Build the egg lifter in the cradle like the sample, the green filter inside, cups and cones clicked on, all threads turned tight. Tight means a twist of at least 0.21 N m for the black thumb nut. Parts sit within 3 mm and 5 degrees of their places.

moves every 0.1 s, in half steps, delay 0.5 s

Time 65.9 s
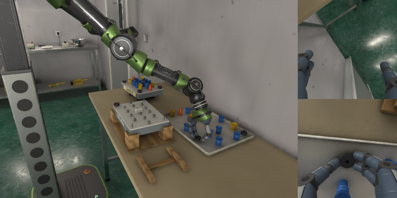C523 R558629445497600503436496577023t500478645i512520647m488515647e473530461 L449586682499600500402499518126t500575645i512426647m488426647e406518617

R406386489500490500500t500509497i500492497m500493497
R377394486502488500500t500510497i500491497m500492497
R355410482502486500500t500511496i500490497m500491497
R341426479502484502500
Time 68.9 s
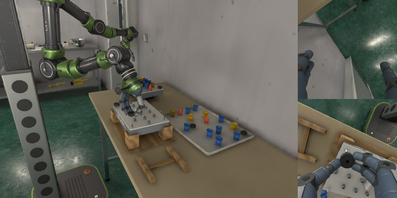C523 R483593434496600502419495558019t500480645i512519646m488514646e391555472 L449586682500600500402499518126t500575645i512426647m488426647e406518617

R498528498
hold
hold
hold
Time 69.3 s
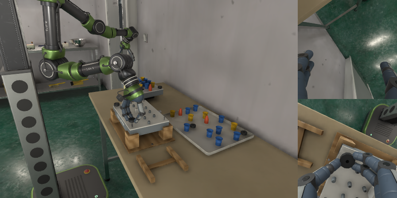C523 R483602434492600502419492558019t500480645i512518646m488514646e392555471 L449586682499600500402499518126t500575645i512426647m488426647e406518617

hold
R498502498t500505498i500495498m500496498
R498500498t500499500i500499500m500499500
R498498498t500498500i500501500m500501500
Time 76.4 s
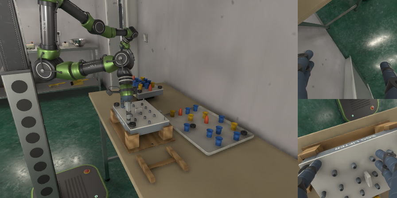C523 R477603453495598518476481595105t500441646i512563647m488563647e390555468 L448586682500600500402500518126t500575645i512426647m488426647e406517617

R484500454t500491498
R468500464t500491498
R454500475t500493498
R448500495
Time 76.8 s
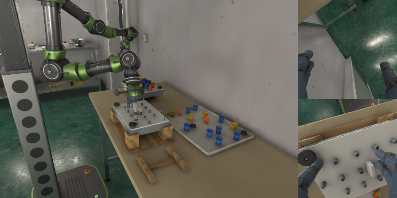C523 R483603451495598519475480595103t500442647i512563647m488563647e396556468 L449586682499600500402499518126t500575645i512426647m488426647e406518617

R453500512t500501500
R464500528t500503501
R479500539t500505501
R496500542t500507502
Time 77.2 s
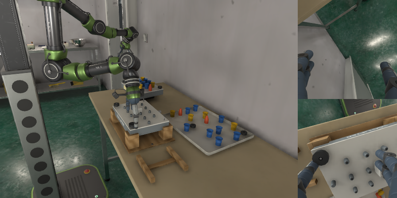C523 R480603444495598519474480595115t500430644i512563647m488563647e394556469 L449586681499600500402499518126t500575645i512426647m488426647e406518617

R511500541t500508502
R528498534t500509502
R545498522t500508502
R554498506
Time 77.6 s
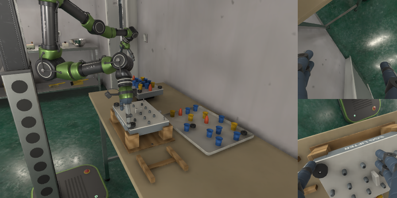C523 R474603447495598519475481595117t500429644i512563647m488563647e388554470 L449586681500600500402500518126t500575645i512426647m488426647e406518617

R549500487
R534500470t500497499
R520500459t500496499
R506498456t500494499
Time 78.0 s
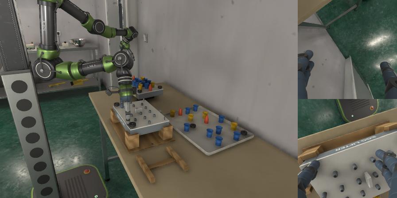C523 R476603453495598518477481595106t500440646i512563647m488563647e390555468 L448586682500600500402500518126t500575645i512426647m488426647e406517617

R499498459t500492498
Rt500491498
R495500483t500492498
hold
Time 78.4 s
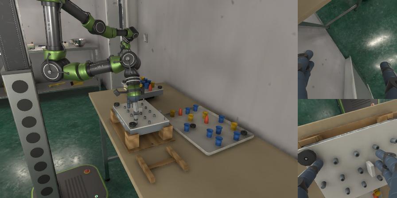C523 R484603450495598519475480595103t500443647i512563647m488563647e396556468 L449586682499600500402499518126t500575645i512426647m488426647e406518617

hold
Rt500502501
hold
Rt500503501
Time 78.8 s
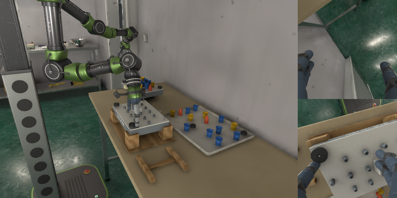C523 R484603446495598519475480595111t500434645i512563647m488563647e397556468 L449586682499600500402499518126t500575645i512426647m488426647e406518617

hold
R500498500
hold
Rt500502500
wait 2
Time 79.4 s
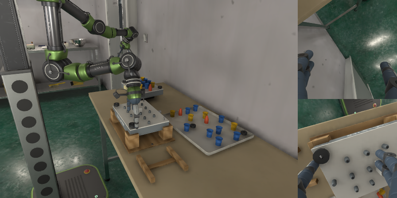C523 R484603446495598519475481595111t500435645i512563647m488563647e397556468 L449586682499600500402499518126t500575645i512426647m488426647e406518617

R496500497
R492500497
R487500494
R485500493
R481500492
R481500494t500502501
R480500496
R480498498
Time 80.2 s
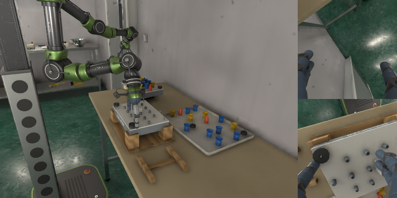C523 R483603446495598519475481595110t500436645i512563647m488563647e397556468 L449586682499600500402499518126t500575645i512426647m488426647e406518617

R480498500t500504501
R479500502500502502500
R479500504t500506502
R479500506
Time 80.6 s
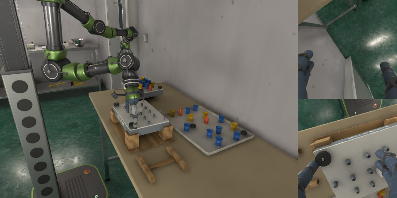C523 R481603444496598519475481595112t500434645i512563647m488563647e395556469 L449586682499600500402499518126t500575645i512426647m488426647e406518617

R481500507t500507502
R482500509
R486500512t500508502
R485500514t500509502
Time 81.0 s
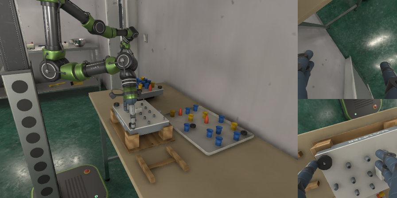C523 R479603444495598518475481595112t500433645i512563647m488563647e393555469 L449586681499600500402499518126t500575645i512426647m488426647e406518617

R487500514
R489500514t500509501
R495500517t500509501
R497500518t500508501
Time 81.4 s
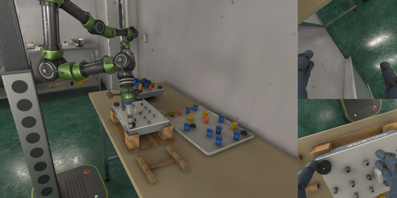C523 R476603445495598518475481595113t500433645i512563647m488563647e390555470 L449586681499600500402499518126t500575645i512426647m488426647e406518617

R499500518
R501498516
R503498515t500501501
R504498513t500499500
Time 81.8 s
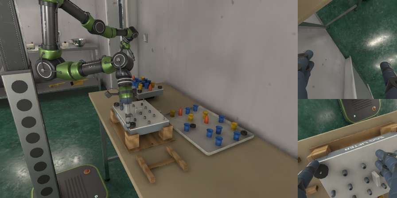C523 R474603447495598518476481595109t500436646i512563647m488563647e388554470 L449586681500600500402499518126t500575645i512426647m488426647e406517617

R506500513t500497500
R508500512t500496499
R510500510t500496499
R513500508t500496499
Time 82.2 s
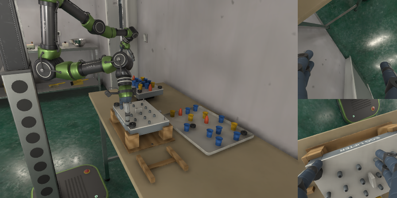C523 R474603450495598518476481595104t500442646i512563647m488563647e388554469 L449586682500600500402499518126t500575645i512426647m488426647e406517617

R515500507t500495499
R517500505500498498500t500495499
R518500503t500494499
R516498501t500494499
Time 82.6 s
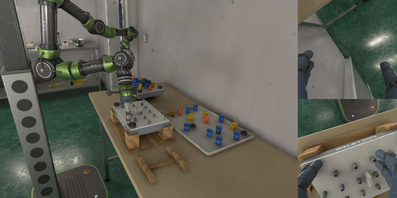C523 R475603452495598518476481595105t500440646i512563647m488563647e388555468 L449586682500600500402500518126t500575645i512426647m488426647e406518617

R517498497t500493499
R515500495t500494498
R516500491t500494498
R516500491
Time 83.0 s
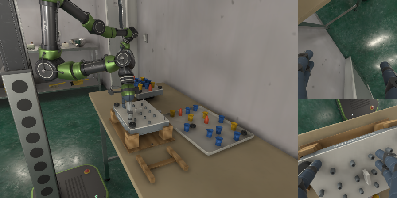C523 R477603454495598518476481595107t500439646i512563647m488563647e390555468 L449586682500600500402500518126t500575645i512426647m488426647e406518617

R515500486t500492498
R513500484
R511500482
R508500481t500490497
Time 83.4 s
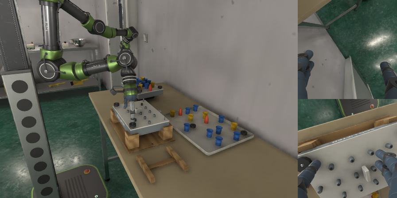C523 R479603454495598518476481595108t500438646i512563647m488563647e393555467 L449586682500600500402500518126t500575645i512426647m488426647e406518617

R504500478t500490497
R502500478t500490497
R500500478
R498498479
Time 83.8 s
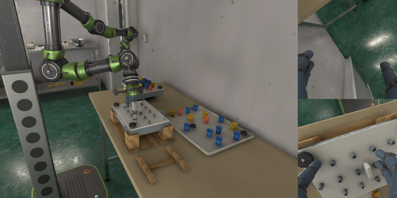C523 R482603453495598519475481595107t500439646i512563647m488563647e395556467 L449586682500600500402499518126t500575645i512426647m488426647e406518617

R495500481
R493500482t500498499
R491500484
R489500484t500501500
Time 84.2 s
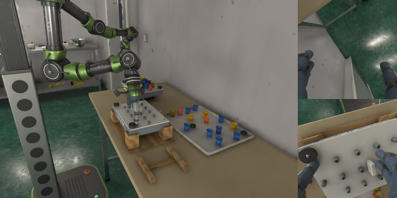C523 R483603450495598519474481595113t500433645i512563647m488563647e396556468 L449586682499600500402499518126t500575645i512426647m488426647e406518617

R486500485t500503501
R486500487t500504502
R486500489t500505502
R485500491t500505502
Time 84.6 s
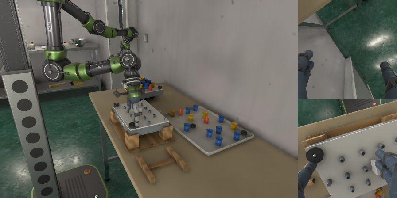C523 R483603448495598519474481595116t500430644i512563647m488563647e396556468 L449586682499600500402499518126t500575645i512426647m488426647e406518617

R483500493t500506502
R481498494t500506502
R478498496t500507502
R478500500
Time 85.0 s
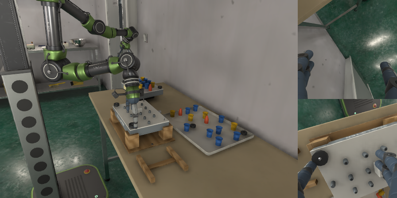C523 R482603446495598518475481595115t500431644i512563647m488563647e395556468 L449586682499600500402499518126t500575645i512426647m488426647e406518617

R479500504t500508502
R479500506t500509501
R481500507
R482500509t500510502
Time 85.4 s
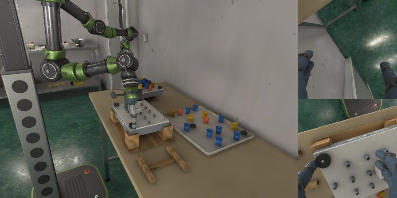C523 R480603444496598518474481595114t500432645i512563647m488563647e394555469 L449586682499600500402499518126t500575645i512426647m488426647e406518617

R485500514t500510502
R487500514
R489500514
R491500517t500509502
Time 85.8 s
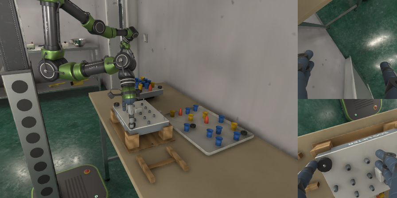C523 R477603444495598518475481595112t500433645i512563647m488563647e391555470 L449586681499600500402499518126t500575645i512426647m488426647e406518617

R494500519t500510502
R496498520t500509502
R499498518
R503498517t500503501
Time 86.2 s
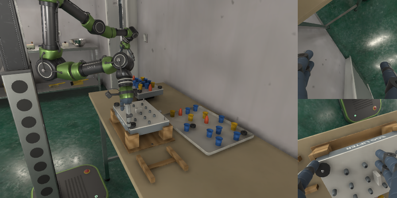C523 R475603446495598518475482595111t500435645i512563647m488563647e389555470 L449586681500600500402499518126t500575645i512426647m488426647e406518617

R505500515t500500501
R506500513t500496500
R506500511t500494499
R506498509t500493498
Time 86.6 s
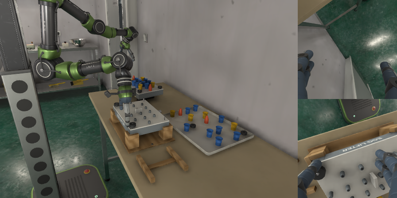C523 R474603449495598518476481595104t500442646i512563647m488563647e388554469 L449586682500600500402500518126t500575645i512426647m488426647e406517617

R511498508t500493498
R515498509t500493498
R519498508
R522498504t500494498
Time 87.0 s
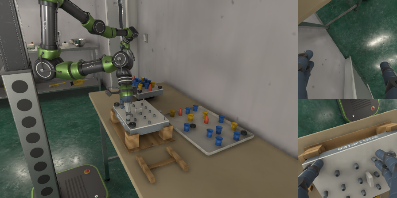C523 R475603452495598518476481595104t500441647i512563647m488563647e388554469 L449586682499600500402499518126t500575645i512426647m488426647e406518617

R520500500t500494498
R516500499
R515500495
R516498493
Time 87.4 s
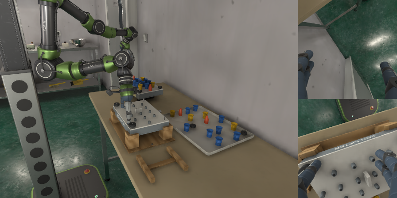C523 R476603453495598518477481595108t500438646i512563647m488563647e389555468 L448586682500600500402500518126t500575645i512426647m488426647e406517617

R516498491t500493498
R516500489
R512500490t500491498
Rt500490498
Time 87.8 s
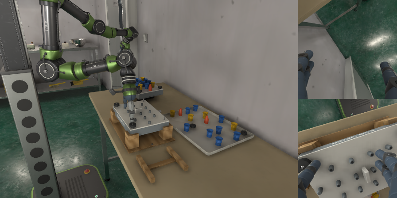C523 R479603454495598518476481595108t500437646i512563647m488563647e392555467 L449586682499600500402499518126t500575645i512426647m488426647e406518617

hold
Rt500488497
Rt500487497
Rt500487496
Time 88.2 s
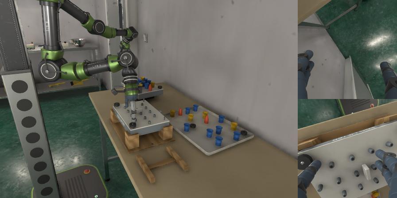C523 R481603454495598519476481595106t500440646i512563647m488563647e394555467 L448586682500600500402500518126t500575645i512426647m488426647e406518617

Rt500486496
R502500498t500501499i500493500m500494500
R501500514t500508499i500489500m500489500
R500494524t500509499i500489499
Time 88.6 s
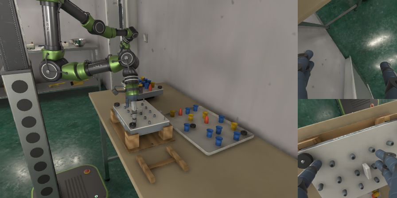C523 R481603454495598519476481595106t500439647i512563647m488563647e394555467 L448586682500600500402500518126t500575645i512426647m488426647e406518617

R498480524t500511500i500489500m500490500
R498474512500496500500t500512500i500488500m500489500
R499478494498490500500t500512500i500488500m500489499
R500490478496480499500t500511500i500488500m500489500
R502500464494470497500t500512500i500488500m500488500
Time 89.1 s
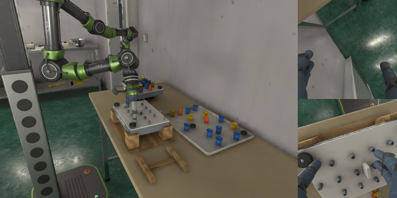C523 R481603455495598518476481595096t500443646i512555647m488556647e394555467 L449586682499600500402499518126t500575645i512426647m488426647e406518617

R503504452492462497500t500512500i500488500m500488500
R504506446491456496500t500503500i500499500m500497500
R505506440491450494500t500506499i500495499m500495499
R505506438491448494500t500503500i500497500m500497500
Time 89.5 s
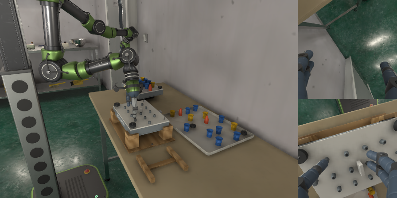C523 R481599456495598517471482594066t500458646i512540647m488542647e394555467 L449586682500600500402499518126t500575645i512426647m488426647e406518617

R505506440491450492500t500505499i500496499m500496499
R504504444491454492500t500513497i500490498m500490498
R501504449491458492500t500501500i500499500m500499500
R500504455493464495500t500508498i500494499m500494499
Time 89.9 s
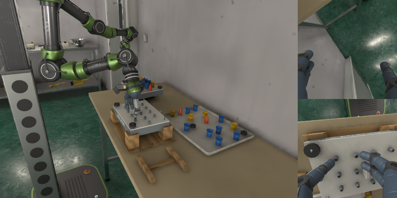C523 R482600449493599512453486587049t500467646i512532647m488534647e392555468 L449586682500600500402499518126t500575645i512426647m488426647e406518617

R500504465495472495500t500494501i500503501m500502501
R501506474497480495500t500496501
R501510484
R500514490498494498500
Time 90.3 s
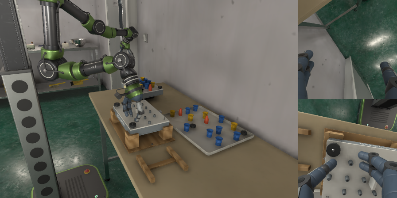C523 R483601439494600506428492569032t500476644i512525645m488526645e391555471 L449586682500600500402499518126t500575645i512426647m488426647e406518617

R499516496
R498518498500498500500
R498516498
hold
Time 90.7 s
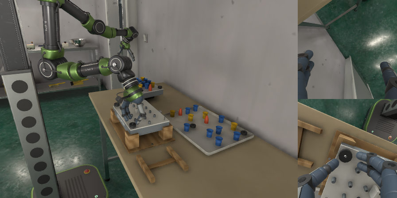C523 R483602434496600503420495559038t500472645i512527646m488527646e391555472 L449586682500600500402499518126t500575645i512426647m488426647e406518617

hold
hold
R498500500
hold
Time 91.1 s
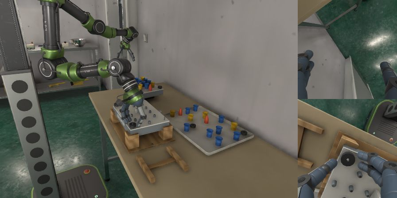C523 R484605434496600502418496558039t500471645i512528646m488528646e390555473 L449586682500600500402499518126t500575645i512426647m488426647e406518617

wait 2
Rt500504500i500496500m500496500
R498500498500502500500
Rt500504500m500496500
R498500498500504500500t500504500i500496500m500496500
Rt500504500i500496500m500496500
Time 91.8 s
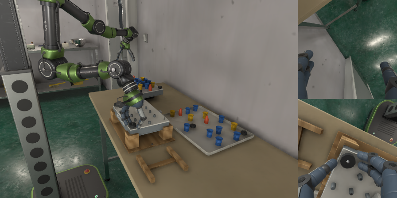C523 R483606434496600502418496558039t500471645i512528646m488528646e390555473 L449586682500600500402499518126t500575645i512426647m488426647e406518617

R498498498500504500500t500504500i500496500m500496500
Rt500504500i500496500m500496500
R500500498500504500500t500504500i500496500m500496500
Rt500499500i500501500m500496500
R498500500500504500500t500499500m500496500
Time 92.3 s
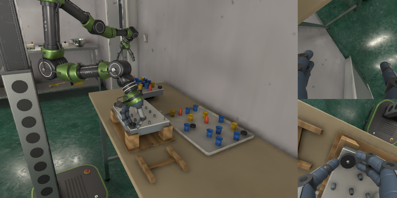C523 R483606434496600502419496559028t500477645i512522646m488522646e390555473 L449586682499600500402499518126t500575645i512426647m488426647e406518617

R498500500500514498500t500508497i500494498m500495498
R498500498500524498500t500523490i500482494m500484494
R498500498500536498500t500526488i500479493m500482492
R496498497500544500500t500527487i500479492m500480492
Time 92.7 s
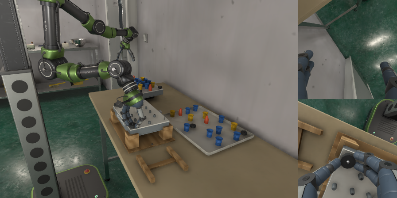C523 R484606434496600502420496560023t500480646i512521647m488519646e391555472 L449586682500600500402499518126t500575645i512426647m488426647e406518617

R496498497500548500500t500529485i500476490m500478490
R496498497500550500500t500532482i500473488m500475488
R496498497500552500500t500535479i500470486m500472486
R498498498500552500500t500536477i500468485m500471485
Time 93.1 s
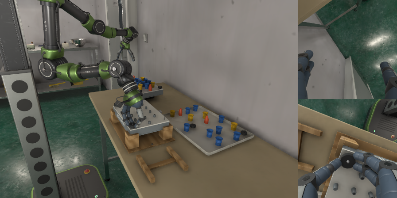C523 R484606434497600503427496569019t500482644i512519646m488516646e391555472 L449586682499600500402499518126t500575645i512426647m488426647e406518617

R498498498500552500500
R498498498500552500500
R498498500500552500500
R498496500500552500500
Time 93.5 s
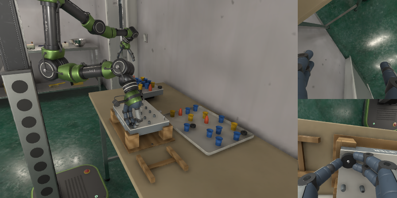C523 R483606433498600504446496584018t500483644i512519646m488516646e392555471 L449586682499600500402499518126t500575645i512426647m488426647e406518617

R498496500500542500500
R498498500500532500500
R498498500500524500500
R498496500500520500500
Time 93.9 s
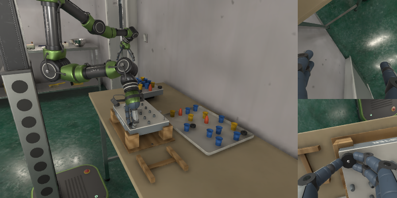C523 R483606433499600504472495596017t500483644i512519646m488516646e396556469 L449586682499600500402499518126t500575645i512426647m488426647e406518617

R498498500500520500500
R498498500500520500500
R498498500498520500500
R498498500500496500500
